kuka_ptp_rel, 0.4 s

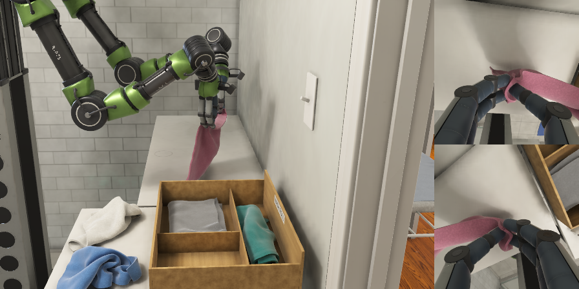R joints 3 17 108 38 -101 130, 566 -172 222, 2 3 -100, -44 -90 -3, 0, tips 0 -10 145, 12 4 147, -12 5 147. L joints -15 30 87 41 -100 119, 608 2 222, 1 -3 -100, 1 -100 3, 0, tips 0 11 144, 12 -3 146, -12 -3 146. Torso joints 706. Base. Camera 494 -1484 602, 7 94 -32, 100 -7 1

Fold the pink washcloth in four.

R: PTP_REL {A1 -0.59, A2 3.57, A3 0.36, A4 0.23, A5 -2.43, A6 3.79}
L: PTP_REL {A1 0.63, A2 2.89, A3 0.68, A4 -0.35, A5 -1.47, A6 3.91}
